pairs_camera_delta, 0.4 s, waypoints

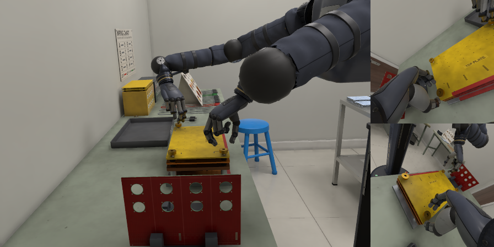R -29 -23 1160, 5 96 29, 45 23 -86, 35, tips 15 22 124, 24 72 125, 6 72 125, -10 40 66, -22 39 59. L 111 47 877, 5 96 29, 100 -7 6, 36, tips 15 -21 124, 24 -72 125, 6 -72 126, -10 -40 66, -21 -40 59. Base. Camera 448, -5 -96 -29

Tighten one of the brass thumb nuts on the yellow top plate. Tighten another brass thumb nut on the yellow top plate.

R: position x=+0 y=+0 z=-1 rotation rx=+0.1 ry=+0.0 rz=+0.1 grip=-1 thumb thumb_x=+0 thumb_y=+0 thumb_z=+0 middle middle_x=+0 middle_y=+0 middle_z=+0 ring ring_x=+0 ring_y=+0 ring_z=+0 little little_x=+0 little_y=+0 little_z=+0 | L: position x=+2 y=+5 z=+7 rotation rx=+0.0 ry=-1.7 rz=-0.6 thumb thumb_x=+0 thumb_y=+0 thumb_z=+1 index index_x=+0 index_y=+0 index_z=+0 middle middle_x=+0 middle_y=+0 middle_z=+0 little little_x=+1 little_y=+0 little_z=-1 | base forward=+0 left=+0 turn_left=+0.0
